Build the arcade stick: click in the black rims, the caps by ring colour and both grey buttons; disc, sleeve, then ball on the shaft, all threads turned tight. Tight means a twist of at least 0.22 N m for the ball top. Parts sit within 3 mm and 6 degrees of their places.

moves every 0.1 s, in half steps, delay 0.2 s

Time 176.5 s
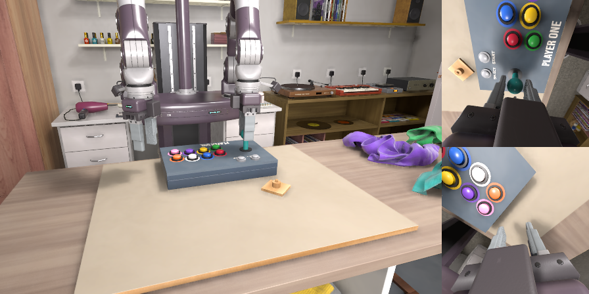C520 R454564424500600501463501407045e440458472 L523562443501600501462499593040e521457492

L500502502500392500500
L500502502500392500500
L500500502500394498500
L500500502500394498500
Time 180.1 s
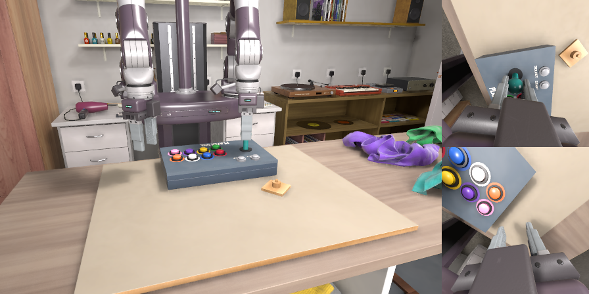C520 R454564425500600501463501407045e440458472 L523562443500600500475500403031e521456492

L500502502502608500500
L500500502502606500500
L500500502500606500500
L500500502500608500500
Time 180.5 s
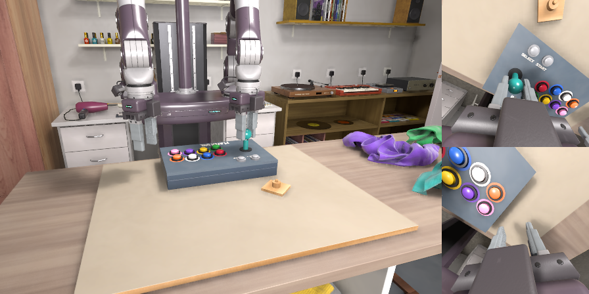C520 R454564425500600501463501407045e440458472 L522562443500600500412500453031e521456492

L500500502500608500500
L500500502500608500500
L500500502500608500500
L500500502500606500500
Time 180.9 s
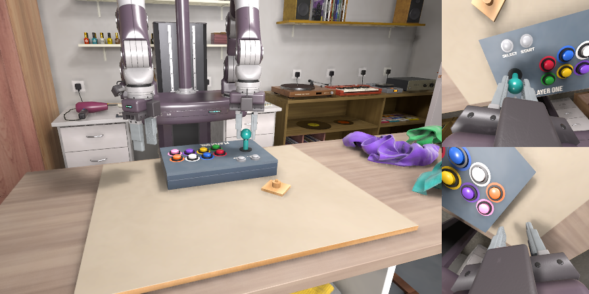C520 R454564424500600501463501407045e440458472 L523562443500600501406500533031e521456492

L500500502500606500500
L500500502500608500500
L500500502500608500500
L500500502500606500500
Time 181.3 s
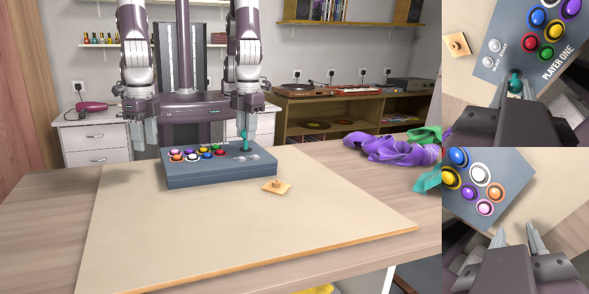C520 R454564424500600501463501407045e440458472 L523562443500600501459500591031e521456492

L500500502500608500500
L500500502500608500500
L500500502500606500500
L500500502500606500500
